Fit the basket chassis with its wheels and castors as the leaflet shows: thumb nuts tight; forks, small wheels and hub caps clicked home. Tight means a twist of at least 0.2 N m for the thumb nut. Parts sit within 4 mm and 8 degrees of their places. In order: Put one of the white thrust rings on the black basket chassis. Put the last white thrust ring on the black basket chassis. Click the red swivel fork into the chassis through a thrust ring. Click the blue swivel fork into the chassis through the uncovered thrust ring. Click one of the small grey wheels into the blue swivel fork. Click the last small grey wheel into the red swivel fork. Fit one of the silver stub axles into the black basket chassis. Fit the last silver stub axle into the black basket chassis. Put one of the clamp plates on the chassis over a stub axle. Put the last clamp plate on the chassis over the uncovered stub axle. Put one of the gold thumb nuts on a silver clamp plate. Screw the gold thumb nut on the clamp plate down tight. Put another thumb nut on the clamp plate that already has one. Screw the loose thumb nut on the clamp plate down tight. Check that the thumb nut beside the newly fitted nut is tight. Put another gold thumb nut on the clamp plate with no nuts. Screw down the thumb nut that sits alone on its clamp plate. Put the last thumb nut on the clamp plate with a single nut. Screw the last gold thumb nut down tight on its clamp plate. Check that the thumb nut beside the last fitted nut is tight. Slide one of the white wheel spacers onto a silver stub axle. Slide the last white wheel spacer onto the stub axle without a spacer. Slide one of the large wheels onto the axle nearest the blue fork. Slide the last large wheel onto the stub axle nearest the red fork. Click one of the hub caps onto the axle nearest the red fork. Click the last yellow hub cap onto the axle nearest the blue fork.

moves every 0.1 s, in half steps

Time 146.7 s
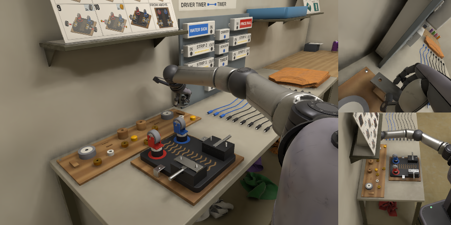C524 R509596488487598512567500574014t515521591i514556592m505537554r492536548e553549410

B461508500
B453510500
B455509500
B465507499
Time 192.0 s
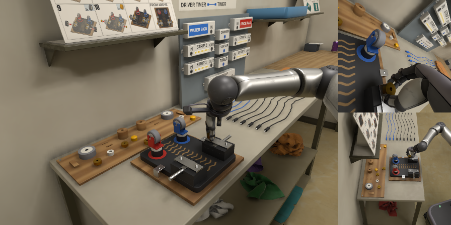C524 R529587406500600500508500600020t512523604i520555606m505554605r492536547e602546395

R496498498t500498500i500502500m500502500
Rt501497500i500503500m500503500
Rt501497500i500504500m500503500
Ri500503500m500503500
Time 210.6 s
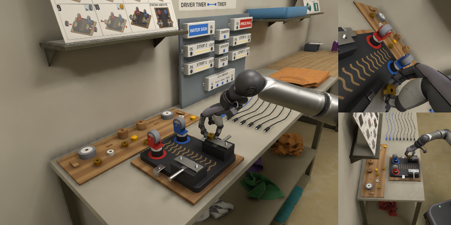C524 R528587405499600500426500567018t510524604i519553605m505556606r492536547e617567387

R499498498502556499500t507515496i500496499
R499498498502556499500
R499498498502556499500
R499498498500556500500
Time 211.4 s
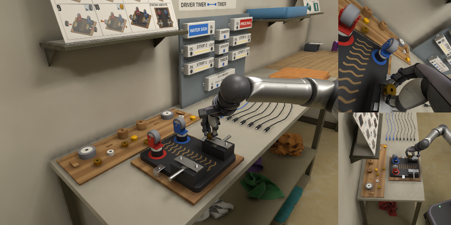C524 R528587405500600500476500597018t509525604i520553605m505556606r492536547e609554393

R500498500500556500500
R499496498500554500500
R496496498500540500500t512515495i499494498m500490496
hold
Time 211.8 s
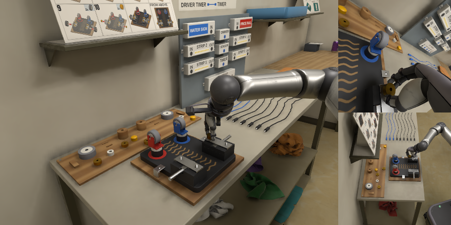C524 R528587406500600500503500600018t509525604i520554605m505555606r492536547e602546395

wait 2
Rt505514496
hold
Rt502510497i499496499m500491497
Rt501503499i500499500m500497499
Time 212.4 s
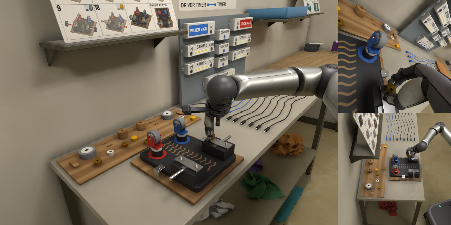C524 R528587406500600500507500600017t516525604i520553605m505555606r492536547e601545395

Rt500499500i500501500m500501500
Rt500498500i500502500m500502500
Rt501497500i500503500m500503500
Rt501496500i500504500m500504500
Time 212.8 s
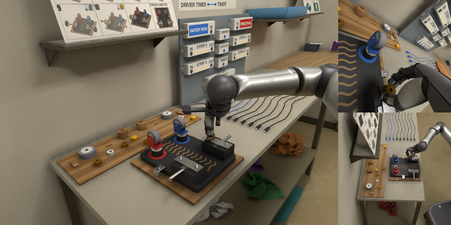C524 R528587406500600500508500600022t516523604i520556605m505558606r492536547e601545395

Rt499494500i500506500m500506499r500499504
Rt497495500m500504499
Rm500502499r500499504
Rt497498501r500499504
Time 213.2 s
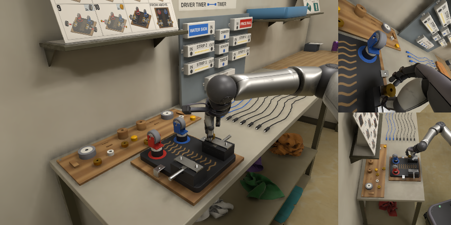C524 R528587406500600500508500600033t515517604i520562605m505563605r492535551e601545395

R499500498502494499500i500501500r500499504
R501500497500458500500
R499500496500418500500
R502498496500384500500
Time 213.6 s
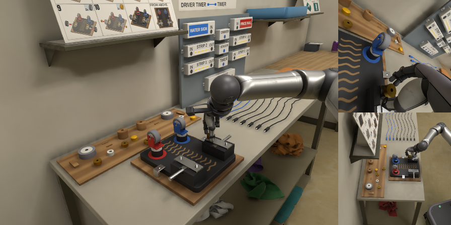C524 R528587405500600499491501600034t513516605i520562605m505563605r492534555e605550394

R502498496503368501500r500500501
R502498496503362501500
R502498499504368502500e547590456
R500496500504402502500
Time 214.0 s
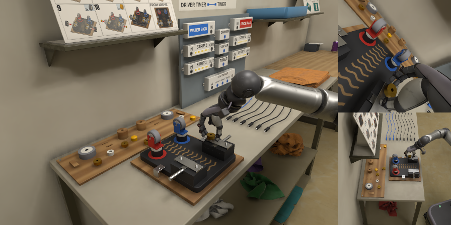C524 R528587405501600499428502569034t513516605i520562605m505563605r492534556e616566387

hold
R499498498502474503500
R499498498
hold
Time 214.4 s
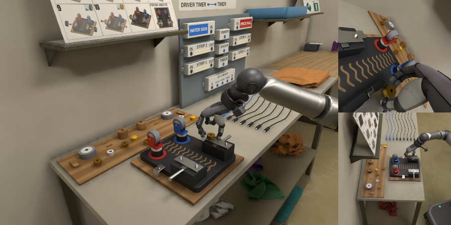C524 R528587405499600500413499549034t513516605i520562605m505563605r492534556e618570385

hold
hold
R499500498501502497500
R499502498t500506499i500497500m500496500
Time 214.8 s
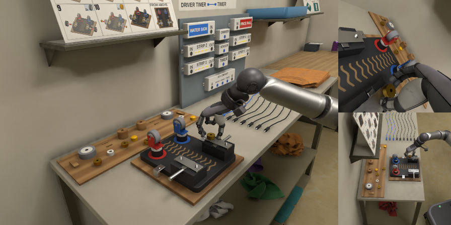C524 R528587405499600500413499549034t513516605i520562605m505563605r492534556e618571385

Ri500496500m500495500
hold
Rt500504500i500496500m500495500
Ri500496500m500495500
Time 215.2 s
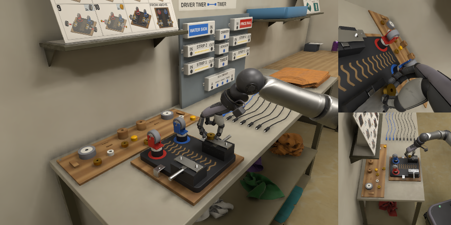C524 R528587405500600500413500550023t513522604i520557605m505558605r492534556e618570386

Rt500498500i500496500
Rt500501499i499500500m500499499
Rt500508498i499499499m500496498r500500498
Rt501515496i499496498m500493497
R499498498t501515496i500494498m500492497r500500497
